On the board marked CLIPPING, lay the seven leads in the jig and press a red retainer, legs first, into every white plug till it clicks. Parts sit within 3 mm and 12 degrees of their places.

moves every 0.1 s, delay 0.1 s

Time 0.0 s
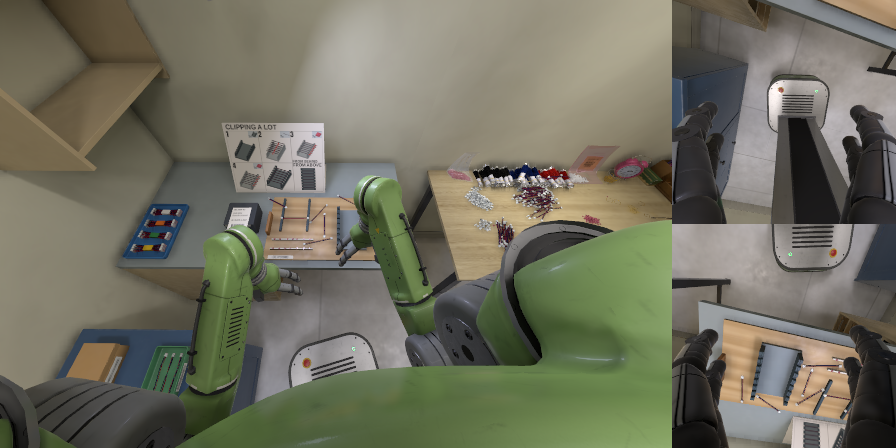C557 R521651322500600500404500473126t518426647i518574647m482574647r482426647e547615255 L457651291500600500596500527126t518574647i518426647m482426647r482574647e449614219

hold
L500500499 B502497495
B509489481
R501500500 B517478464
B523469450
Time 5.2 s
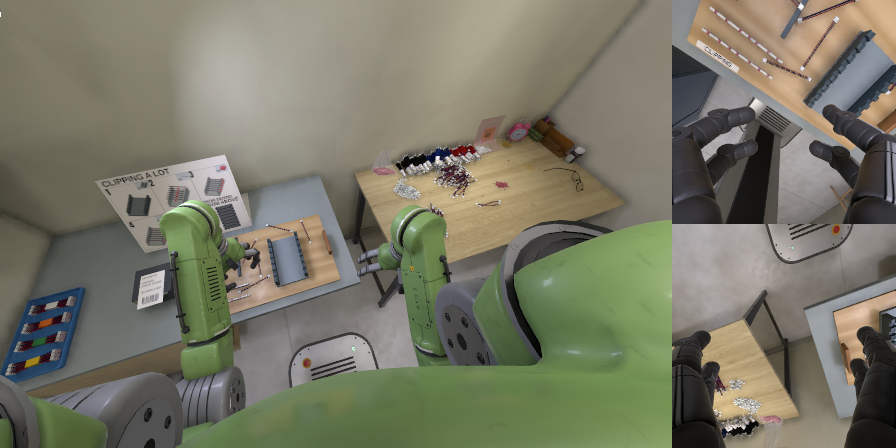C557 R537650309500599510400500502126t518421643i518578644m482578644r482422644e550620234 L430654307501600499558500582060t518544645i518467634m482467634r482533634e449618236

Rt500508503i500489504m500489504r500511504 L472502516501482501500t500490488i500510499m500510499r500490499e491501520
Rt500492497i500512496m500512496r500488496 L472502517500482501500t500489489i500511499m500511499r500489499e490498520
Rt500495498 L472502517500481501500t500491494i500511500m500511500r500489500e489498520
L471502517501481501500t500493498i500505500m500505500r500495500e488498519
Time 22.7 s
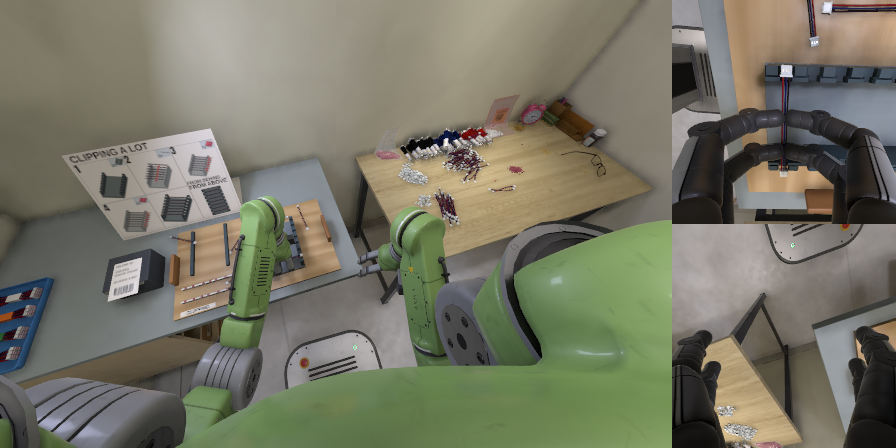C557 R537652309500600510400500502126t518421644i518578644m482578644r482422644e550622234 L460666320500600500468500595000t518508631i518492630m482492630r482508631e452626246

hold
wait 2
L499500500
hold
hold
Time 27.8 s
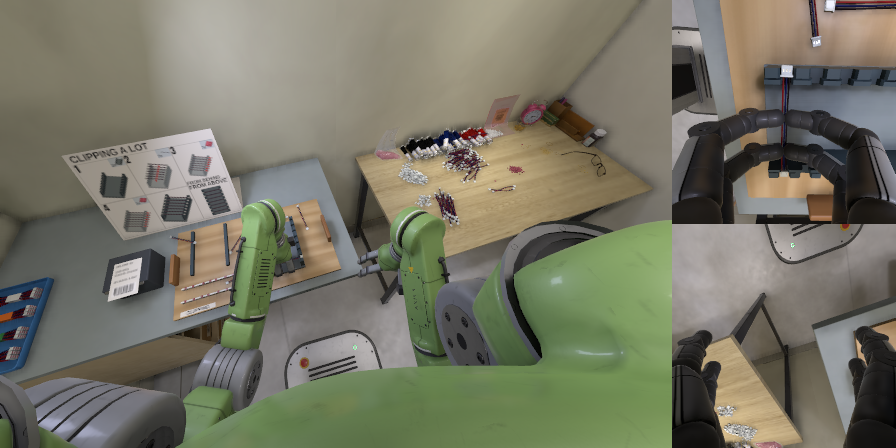C557 R537652309500600510400500502126t518421644i518578644m482578644r482422644e550622234 L459668319500600500469500595000t518508631i518492630m482493630r482508631e452627246

hold
hold
hold
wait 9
Li500503498m500502499r500495496
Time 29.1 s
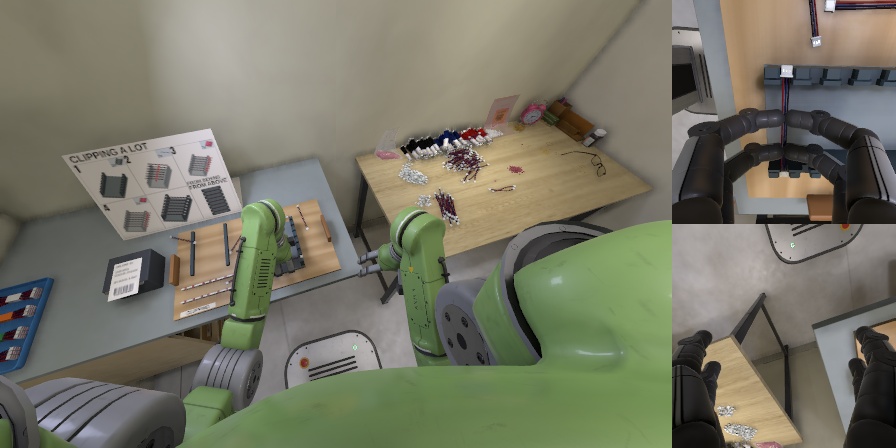C557 R537652309500600510400500502126t518421644i518578644m482578644r482422644e550622234 L459668319500600500469500595000t518508631i518492630m482492630r482508631e452627246

Lt500499500i500501500m500501500r500498499
Lt500501500i500499500m500499500r500501500
L499499500t500502500
L497492500t500503500i500498500m500498500r500502500
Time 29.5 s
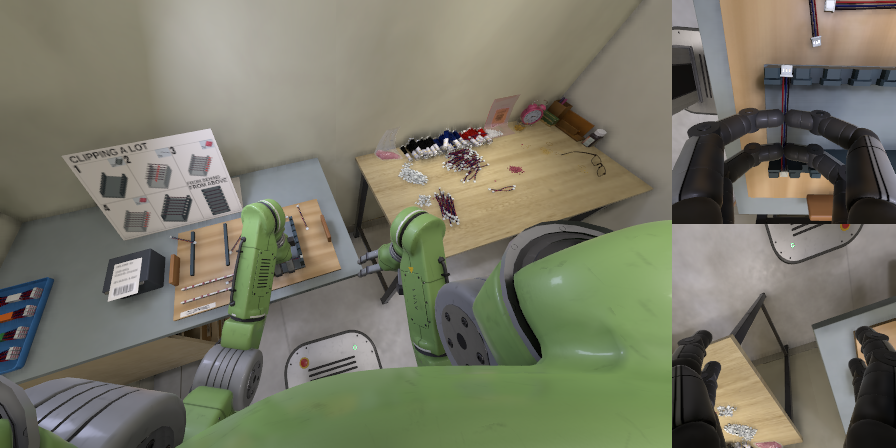C557 R537652309500600510400500502126t518421644i518578644m482578644r482422644e550622234 L459668319500600500469500595000t518508631i518492631m482492630r482508631e452627246

L493485501t500503500i500497500m500497500r500503500
L479485504t500504500i500495500m500495500r500505500
L464489509
L454495512500502500500
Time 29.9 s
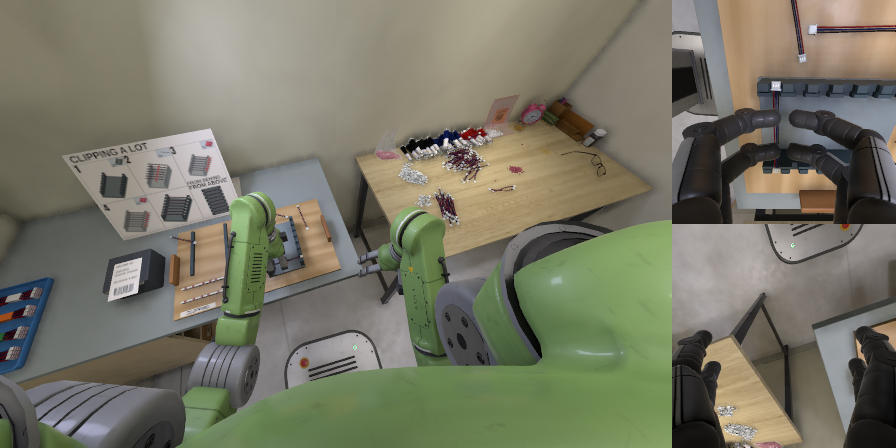C557 R537652309500600510400500502126t518421644i518578644m482578644r482422644e550622234 L453663321500600500469500595008t518512631i518488630m482488630r482512631e451624247

L448499513500504499500
L445501514500507499500
L445503514500510498500
L446505513500512497500
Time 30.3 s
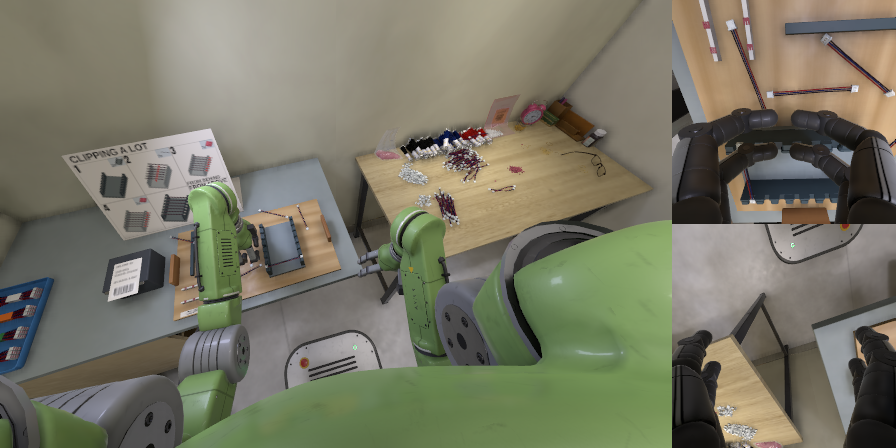C557 R537652309500600510400500502126t518421644i518578644m482578644r482422644e550622234 L427663327503600499478501598011t518513631i518487631m482487630r482514631e444621256

L446506513500512497500
L445506514500512498500
L445506514500512498500
L446506513501512498500
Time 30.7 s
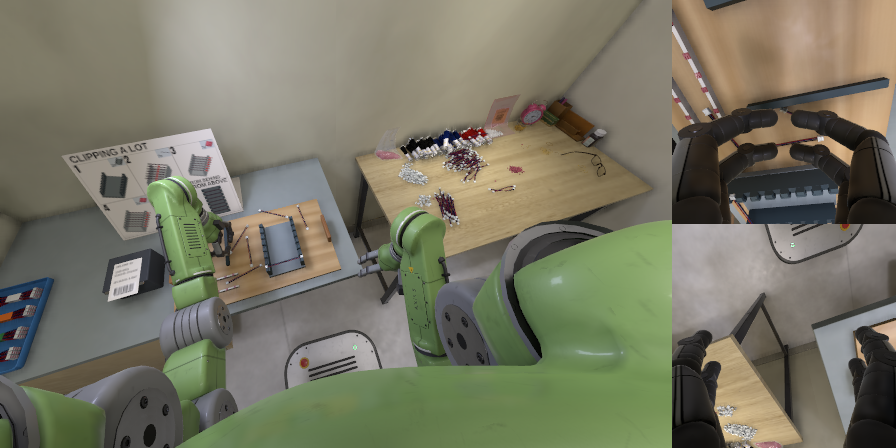C557 R537652309500600510400500502126t518421644i518578644m482578644r482422644e550622234 L407665332508600497494503600011t518513631i518486631m482487630r482514631e436618264

Re500501500 L446506513501512498500e468481524
L446505514502512497500
L447505514502512497500
L450505513502512498500
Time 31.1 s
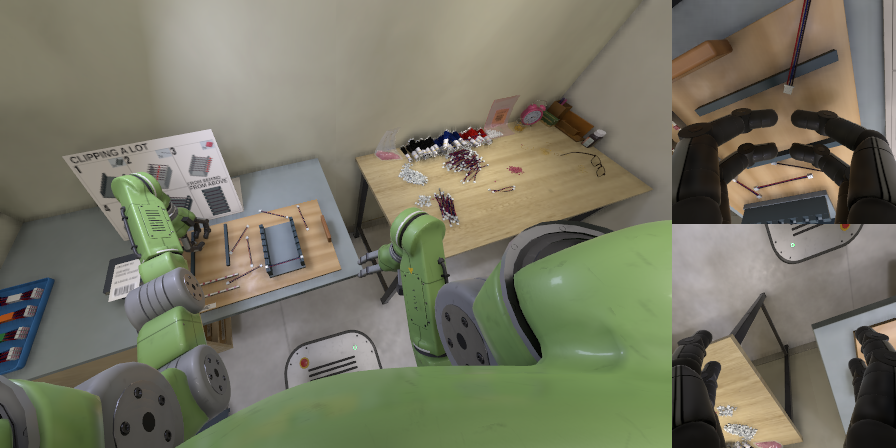C557 R537652308500600510400500502126t518421644i518578644m482578644r482422644e550622234 L383669338513599496512502599011t518513631i518486631m482487630r482514631e421610276

L456504512502511498500
L467503509502508499500
L478501506502505500500
L490500503501503500500
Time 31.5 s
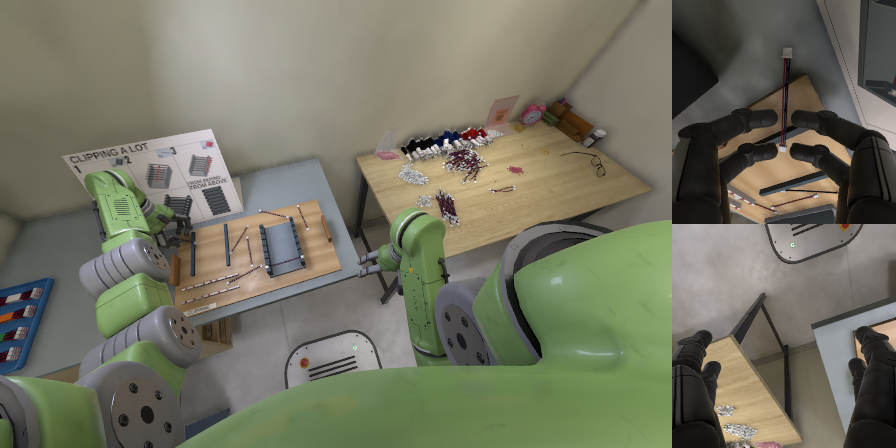C557 R538652308500600510400500502126t518421644i518578644m482578644r482422644e551622233 L367671342517598495526501596011t518513631i518486631m482487630r482514631e406600285

L497499501
hold
hold
hold
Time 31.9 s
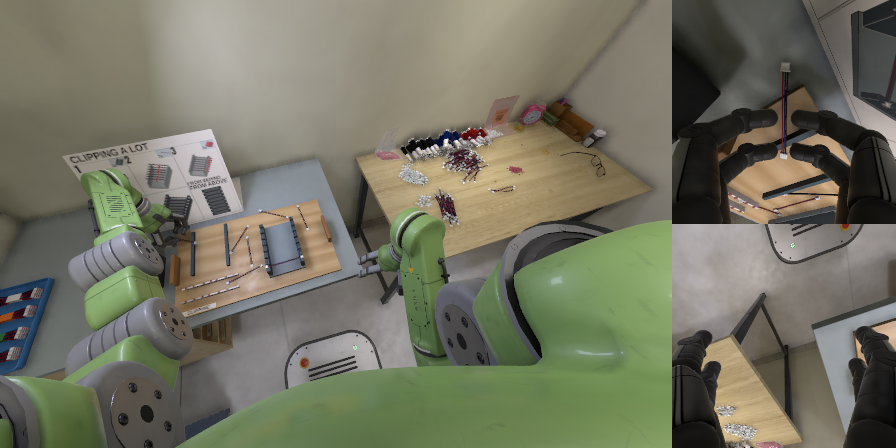C557 R537652308500600510400500502126t518421644i518578644m482578644r482422644e550622233 L364671343516599495528500596011t518513631i518486631m482487630r482514631e403597288

hold
L502499499
L503498499
hold
hold
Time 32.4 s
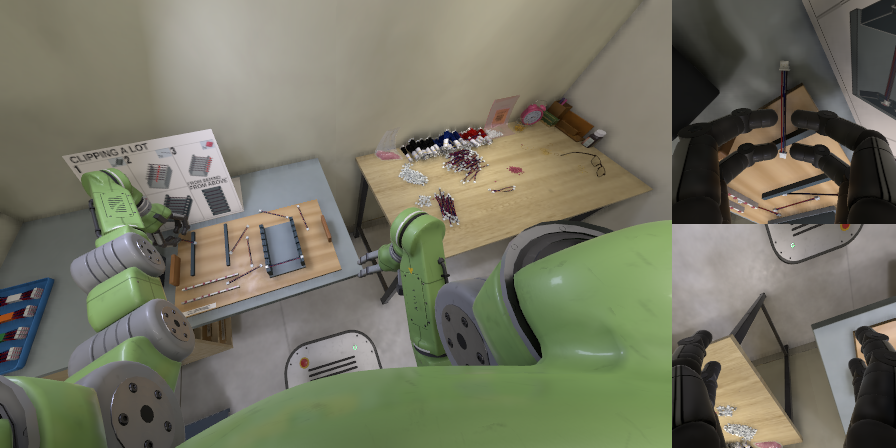C557 R537652308500600510400500502126t518421644i518578644m482578644r482422644e551622233 L365671343516599495528500596011t518513631i518486631m482487630r482514631e404597287

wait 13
L499506500e498507501
L497512500500499500500e496507503
L497515500e496502503
L497512501
